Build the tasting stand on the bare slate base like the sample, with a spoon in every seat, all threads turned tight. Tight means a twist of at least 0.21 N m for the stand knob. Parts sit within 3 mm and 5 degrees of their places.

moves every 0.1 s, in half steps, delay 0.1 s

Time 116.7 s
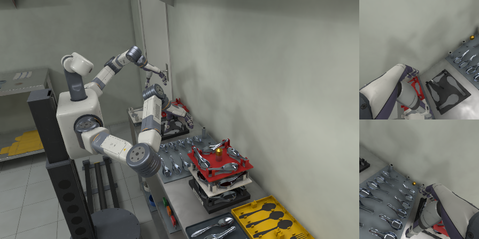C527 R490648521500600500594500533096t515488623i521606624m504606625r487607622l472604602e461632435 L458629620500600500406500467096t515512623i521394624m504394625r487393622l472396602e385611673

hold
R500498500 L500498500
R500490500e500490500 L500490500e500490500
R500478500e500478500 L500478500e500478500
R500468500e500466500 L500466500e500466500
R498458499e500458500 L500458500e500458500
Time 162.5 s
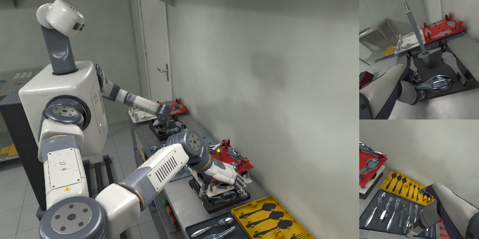C527 R523637397500600500599500514096t515488623i521606624m504606625r487607622l472604602e451587324 L469699599522597511558496419006t516469624i519437625m506460568r491465571l479462556e397622585

L500494500i498498500m500497504l500499502
L500478500
L503462499500502500500r499499499e499474515
L506450489500508500500i499500500
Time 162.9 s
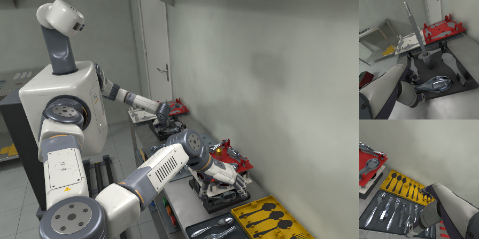C527 R523637397500600500599500514096t515488623i521606624m504606625r487607622l472604602e451587324 L469695599522597511558496419014t515474624i516433626m507456574r490461567l479461559e397620587

L513450477500518500500
L524464457499532502500r500499499
L536482436499548502500
L552496408500568500500
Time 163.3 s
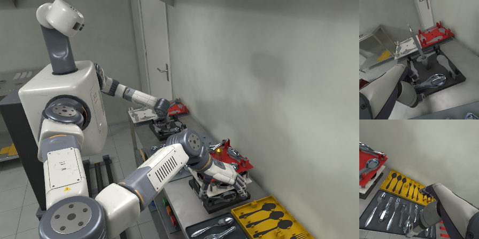C527 R523637397500600500599500514096t515488623i521606624m504606625r487607622l472604602e451587324 L472688594523597508545497411015t515474624i515433626m507456575r490460566l479461559e397616589

L566500386498586499500
L574502371498596499500e522514493
L578502364498602499500e529516491
L580502361498602499500e534520489
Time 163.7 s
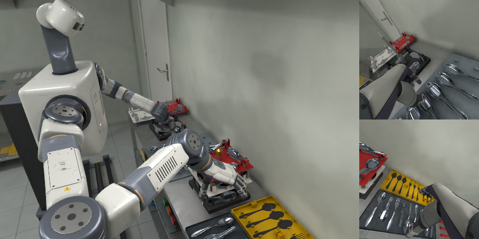C527 R523637397500600500599500514096t515488623i521606624m504606625r487607622l472604602e451587324 L484688571523597494490496401015t515474624i515433626m507456575r490460566l479461559e399619587

L581502363498602499500e541522485
L574500376498594499500e544520484
L568502388499584497500e546518485
L552512414499564497500
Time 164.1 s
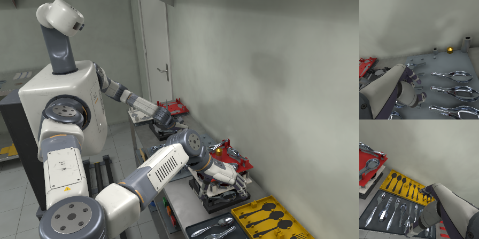C527 R523637397500600500599500514096t515488623i521606624m504606625r487607622l472604602e451587324 L500688543513597480427496432015t515474624i515433626m507456575r490460566l479461559e409624584

L537522437498548499500
L521532465500528500500
L508534484
L501524496
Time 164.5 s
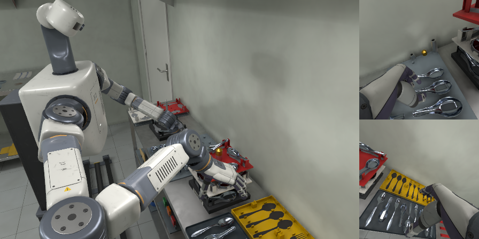C527 R523637397500600500599500514096t515488623i521606624m504606625r487607622l472604602e451587324 L505693534508597478413496450015t515474624i515433626m507456575r490460566l479461559e414627581

hold
hold
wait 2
L501514498
L501530498498500499500
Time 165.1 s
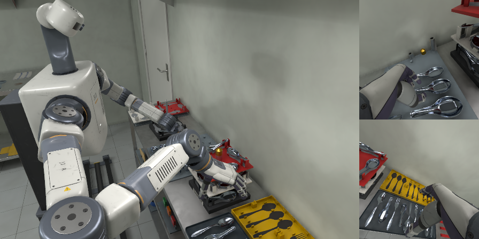C527 R523637397500600500599500514096t515488623i521606624m504606625r487607622l472604602e451587324 L505695534509597478413496450015t515474624i515433626m507456575r490460566l479461559e414628580

L501540498
L500534500
L500524500
L500516500
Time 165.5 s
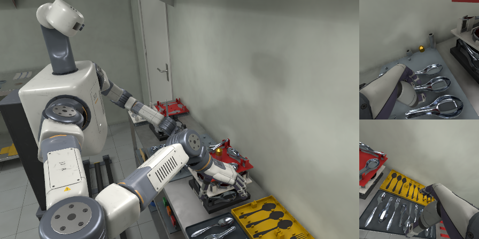C527 R523637397500600500599500514096t515488623i521606624m504606625r487607622l472604602e451587324 L505701533509597477413496450015t515474624i515433626m507456575r490460566l479461559e413631578

hold
hold
hold
Lt501492500i504505499m499504495r500504501l500501495
Li504508499m499501493
